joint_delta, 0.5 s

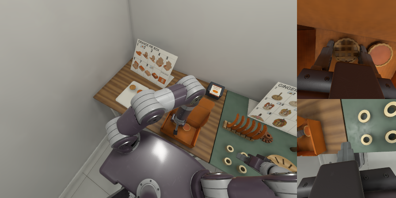R joints 56 38 -2 139 -107 -30 55, 299 -353 171, 37 31 -88, 1 -94 -33, 0. L joints -35 45 34 100 38 -13 -4, 377 4 23, 25 0 -97, -1 -100 0, 57. Torso joints 815. Base. Camera 2 32 837, 46 27 -84, 50 -87 0

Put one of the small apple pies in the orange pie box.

L500500506495493499507498 B500500500
